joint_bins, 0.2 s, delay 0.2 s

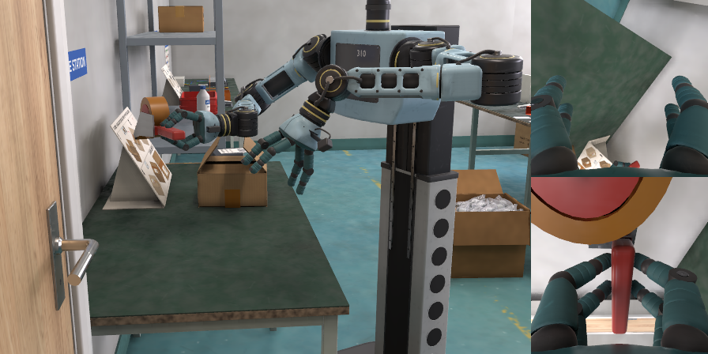R joints 40 48 -68 119 -36 -64 -89, 583 -156 1051, 100 1 0, 0 0 -100, 15, tips 19 -13 129, 19 18 131, -19 17 131, -19 -14 130. L joints 82 79 -85 125 73 -58 -126, 495 253 1015, 50 -22 -84, 87 13 48, 112, tips 19 66 131, 19 -67 131, -19 -66 131, -19 66 131. Torso joints 732. Base. Camera 1085 1359 1328, -44 -86 -25, -89 46 -1

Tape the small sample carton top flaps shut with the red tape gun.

128 128 128 127 128 128 128 0 128 128 128 128 128 128 128 128 128 128 128 128 128 127 128 127 128 128 128 255 128 128 128 128 128 128 128 128 128 128 128 128 128 113 121 106
